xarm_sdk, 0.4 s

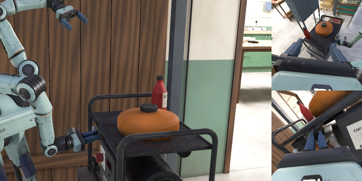R 413 126 804, 54 83 9, 78 -47 -41, 15. L 135 367 1291, 86 -9 -51, -28 -91 -32, 94. Camera 1278 -1197 1405, -44 87 -23, 89 46 3
right.set_servo_cartesian([413.2, 125.7, 804.2, -78.1, -65.2, -43.9])
right.set_gripper_position(138)
left.set_servo_cartesian([135.0, 367.0, 1291.3, -148.1, -53.2, -44.0])
left.set_gripper_position(850)

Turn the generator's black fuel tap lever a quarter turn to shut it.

right.set_servo_cartesian([422.0, 120.9, 797.6, -77.9, -43.3, -44.6])
right.set_gripper_position(0)
left.set_servo_cartesian([135.7, 367.6, 1291.0, -148.2, -53.2, -43.9])
